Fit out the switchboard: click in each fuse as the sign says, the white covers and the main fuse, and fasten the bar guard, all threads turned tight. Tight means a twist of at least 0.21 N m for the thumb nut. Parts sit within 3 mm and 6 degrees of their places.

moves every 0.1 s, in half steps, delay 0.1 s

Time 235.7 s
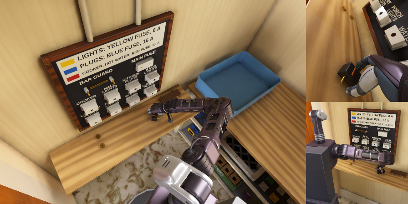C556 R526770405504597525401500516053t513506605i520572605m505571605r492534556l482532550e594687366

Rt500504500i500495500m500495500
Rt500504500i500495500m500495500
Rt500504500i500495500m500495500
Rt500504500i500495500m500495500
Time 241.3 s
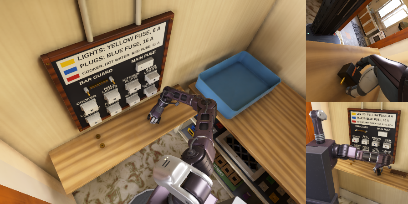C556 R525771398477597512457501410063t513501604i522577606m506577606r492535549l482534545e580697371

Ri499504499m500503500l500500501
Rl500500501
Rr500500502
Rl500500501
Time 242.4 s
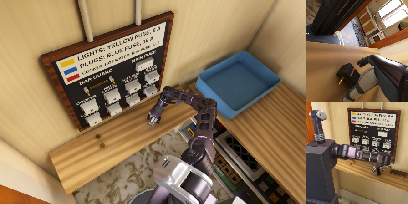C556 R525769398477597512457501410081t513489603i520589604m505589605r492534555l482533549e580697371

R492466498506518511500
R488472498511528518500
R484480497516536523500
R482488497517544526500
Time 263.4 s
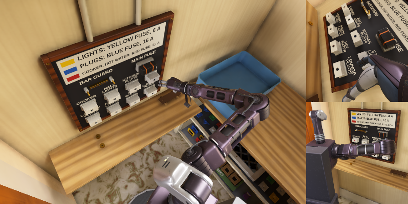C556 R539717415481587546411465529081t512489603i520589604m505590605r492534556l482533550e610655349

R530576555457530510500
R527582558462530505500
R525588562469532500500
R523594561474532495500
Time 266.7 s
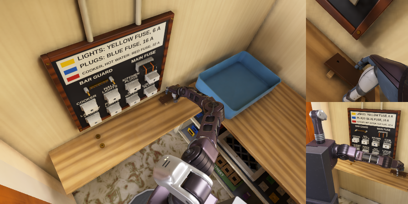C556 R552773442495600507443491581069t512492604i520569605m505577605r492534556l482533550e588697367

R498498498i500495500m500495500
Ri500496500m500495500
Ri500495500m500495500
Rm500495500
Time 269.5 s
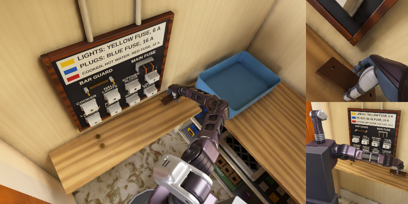C556 R551766440493599512441486580043t513494605i521550606m504551605r492533551l482533546e592692366

R464418426531480520500
R452416413536480525500r500501498l500501499
R443418407538480526500
R440420411536482525500e511438486
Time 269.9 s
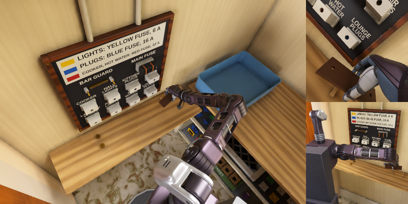C556 R544749426476592532435460565043t513494605i521550606m504551605r492534549l482534544e602675362

R437420414534484525500
R432422420532488527500
R429424425530492526500i496486494r500501499l500501499
R422426428528496526500
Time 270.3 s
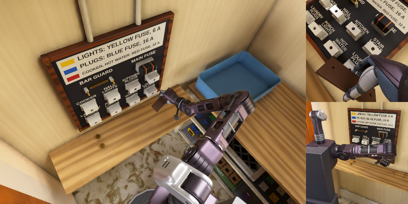C556 R530732410457576549439436547043t513494605i521550606m504551605r492534548l482534544e603664359

R419428433526498525500
R415428436526502525500
R412430440526504525500m500488494r499501500
R410430442523504527500
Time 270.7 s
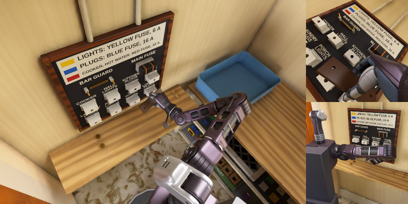C556 R513717397446557562452419533043t513494605i519550606m504551605r492535547l482535543e603669360

R407430443525506529500t500527501
R408430447525506529500
R406432451525508529500
R404430451527508530500e395636504
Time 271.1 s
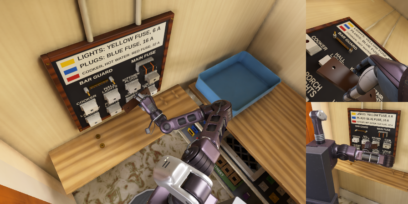C556 R494701386440533572471406519043t512495604i519550606m504551605r491536547l482535543e594691365

R399430452527508530500e377644482
R401432454526510532500e361630469
R404436459526510532500t499527502e357592468
R418446470522508525500
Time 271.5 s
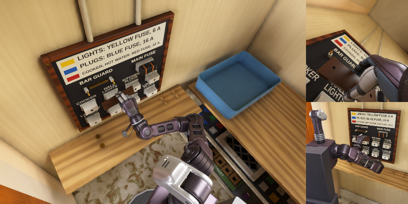C556 R474686377441506581494400503043t512495604i519550606m504551605r491536547l482535543e569719363

R436462481515504517500
R464480495508502510500
R483492505
hold
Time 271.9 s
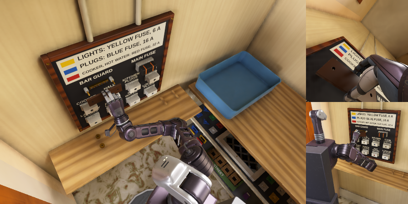C556 R463679375444492583504400493043t511494604i519550605m504551605r491536547l482535543e549726360

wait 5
Rt502527502i499487495
hold
hold
hold
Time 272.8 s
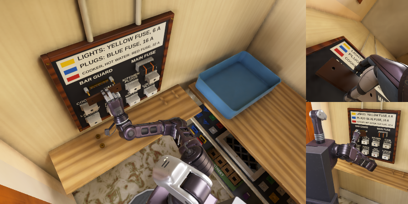C556 R463679376444492582504400493043t511494604i520549606m504551605r491536547l482535543e549726360

hold
R500500498
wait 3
R499496496
R498492498499500504500
R498488500499498506500
R498488500499498506500t502526502m500489495
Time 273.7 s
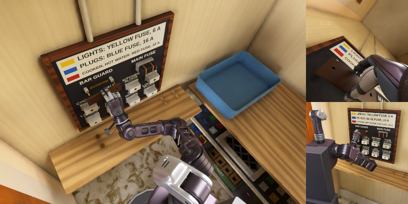C556 R463679376444492583505400494043t511494604i520549606m504551605r491536547l482535543e549726360

R500488500499498504500
R500488500499498504500
R498486500499498506500
R496488499499498506500
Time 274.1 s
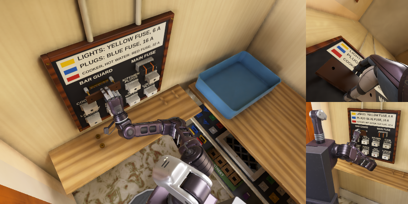C556 R462676376443491582509401495043t512494604i520549606m505551605r491536547l482535543e548725360

R496492499
R498496502
R500496502
hold
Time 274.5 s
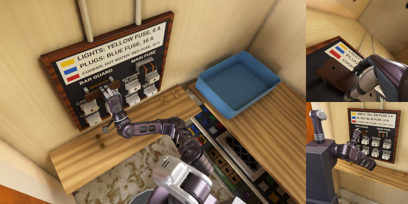C556 R462675377443490581511401495043t512494604i520549606m505551605r491536547l482535543e547725360

R498498500t503526502
R496498497
R494500497
R496502497
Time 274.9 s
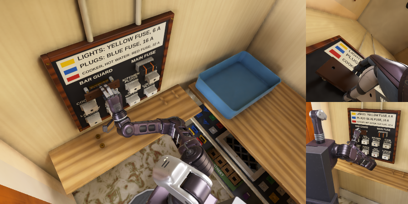C556 R462675377443490581511401495043t513494604i520549606m505551605r491536547l482535543e546725360

R500502500
hold
R502500502
R500498502
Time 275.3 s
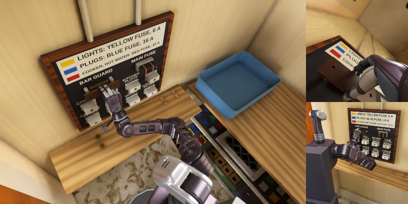C556 R461675378443490581511401495043t513494604i520550606m505551605r491536547l482535543e546725360

R498496500
R496494497t500525502
R494496497
R494500497
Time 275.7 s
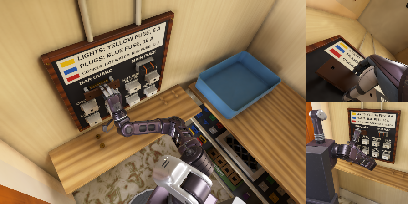C556 R461675378443490581511401495043t513494604i520549606m505551605r491536547l482535543e546725360

R496500499
R495500503
R495500505
R493500507
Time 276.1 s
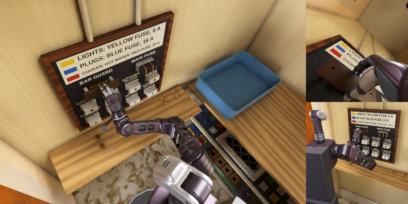C556 R461675379443490581511401495043t512494604i520549606m505551605r491536547l482535543e546725360

R493498507
R493498507
R493498507
R493498507
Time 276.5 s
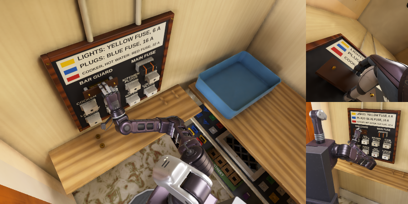C556 R459675381443490581511401495043t512494604i520549606m505551605r491536547l482535543e545724361

R493498507
R495500505
hold
hold
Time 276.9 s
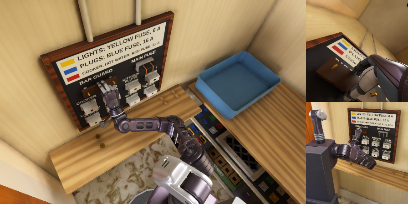C556 R458675383443490581511401495043t512494604i520549606m505551605r491536547l482535543e544724361

R496500501t502519503i498491497m500492497
Rt501506501i499497499m500497499
R498500502t500499500i500501500m500501500
Rt500497499i500503500m500503500
R498500500t500497499i500505500m500505500
R499500496t500498499i500521499m500521499r500500501l501498502
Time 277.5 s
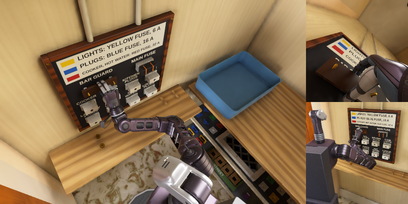C556 R458675383443490581511401495049t512491604i520552606m505553606r491536547l482535543e544724361

R507498487i500524500m500523500r500498505l501498503
R512500478500498498500r500499504l500499504
R518506471500494498500t500501501i500509500m500508500l500499503
R519514465503486496500t500504502r500500502
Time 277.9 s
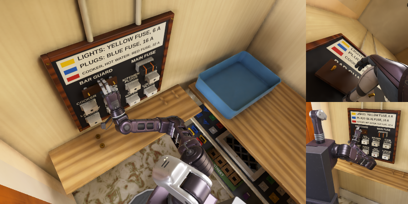C556 R459675380442490581511401495073t512489603i520575606m505575606r491534551l482533546e545724361

R515528466505476493500t500507502l500500501
R508540471506464489500t501509501r500500502l500500501e566482517
R502552478507454485500t500509501l501500501e573470520
R498562481506448481500t500508500r500500502l501500501e571464520
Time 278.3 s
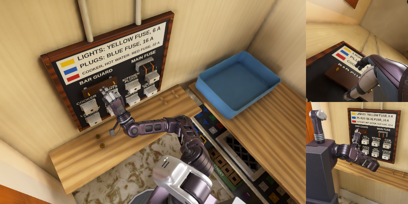C556 R462682374426491567506400494066t513497605i520576606m505576606r491534553l482533548e555723362

R493566482504448478500l501500501e562460518
R491568482503448474500l500500502
R489568484500450469500r500500501
R489568484498454467500
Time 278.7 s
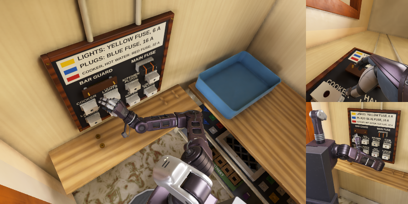C556 R460696370407504536492401490060t512503605i520576606m505576606r491534555l482533549e568716366

R491566484497458463500
R489568482496462458500
R489568482494468456500
R487568481495474452500
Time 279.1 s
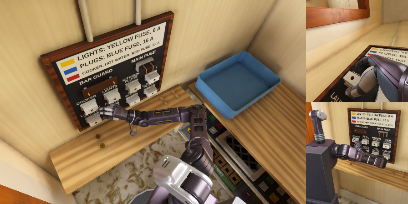C556 R458711366405530508469406487060t512503605i520576606m505576606r491534555l482533550e571708369

R487570481494482448500
R487570481494488446500
R487570481494494446500
R486570479495498444500
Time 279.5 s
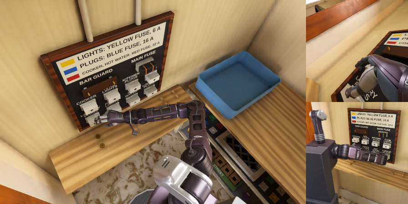C556 R456727362422563495438423486060t512503605i520576606m505576606r491534555l482533550e569703372

R486572477495504444500
R488574479497510442500
R489574484499514443500
R487574483501518443500
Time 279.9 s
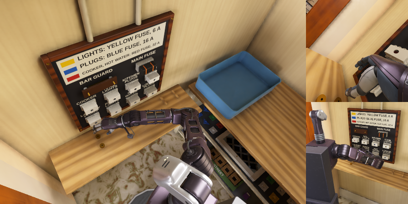C556 R454743358453588495412453491060t512503605i520576606m505576606r491534555l482533550e562714368

R487576483501522443500
R487574485502524445500
R490566488503520454500
R494554491502514468500
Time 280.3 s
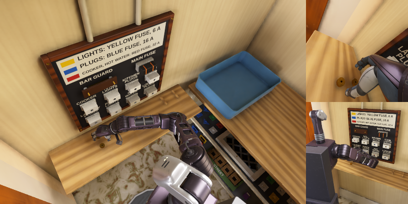C556 R452759355489599499401490505060t512503605i520576606m505576606r491534555l482533550e548720364

R497538493503506484500
R499520496501502494500
hold
R501496496
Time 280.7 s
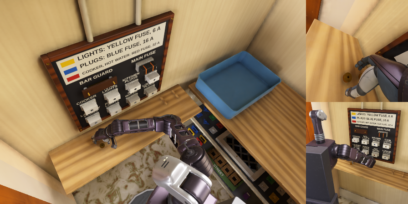C556 R452766355501600500401501510060t512503605i520576606m505576606r491534555l482533550e542722362

hold
R500496498
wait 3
Rt500498500i499502500m500495499
Rt500494500i497506500m499481492
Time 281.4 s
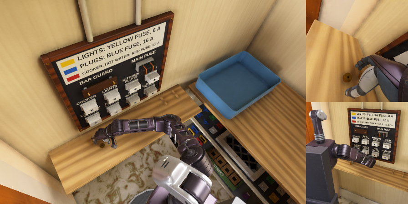C556 R452766355501600500400501510060t512503605i520576606m505576606r491534555l482533550e542722362

Rt500489499i494510499m499464474
Rt501488499i494511498m500467462
hold
Rt500496499m501494483
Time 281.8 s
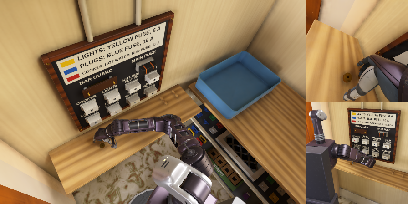C556 R452766355501600500400501510058t512494604i515586605m504542582r491534555l482533550e542722362

Rm500498494
Rm500500496
Rt500509501i499495501
R497506495502504500500
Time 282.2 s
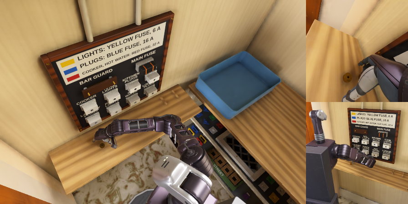C556 R452766355501600500400501510060t513490603i513589604m505536564r491534555l482533550e542722362

R495512493502508500500t500508501
R496520491500510500500t500506500i500493500
R496526491500510502500t500505500i500493500
R497528493t500505500i500494500
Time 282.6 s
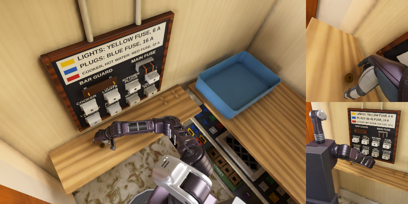C556 R451768354500600500401500514048t513499604i512583605m505537563r491534555l482533550e541724360

R499524496t500506500i500493500
R500516498t500506500i500493500
R500510498i500493500
Rt500504500i500494500
